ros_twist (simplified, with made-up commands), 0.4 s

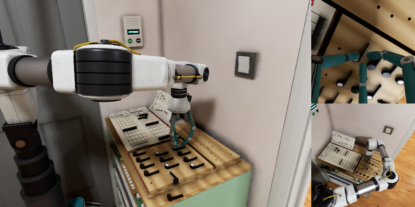R 589 -262 837, 0 0 -100, 5 -100 0, 16, tips 0 -15 200, 13 8 200, -13 7 200. Base. Camera 280 -841 1249, 33 88 -34, 93 -37 -5

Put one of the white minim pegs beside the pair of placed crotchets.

twist: {linear: {x: -0.001, y: -0.003, z: -0.038}, angular: {x: 0.00, y: 0.00, z: 0.00}}
gripper: {position: 0.016}
thumb: {thumb_x: 0.000, thumb_y: 0.000, thumb_z: 0.000}
index: {index_x: 0.000, index_y: 0.000, index_z: 0.000}
middle: {middle_x: 0.000, middle_y: 0.000, middle_z: 0.000}
cmd_vel: {linear: {x: 0.000, y: 0.000}, angular: {z: 0.000}}
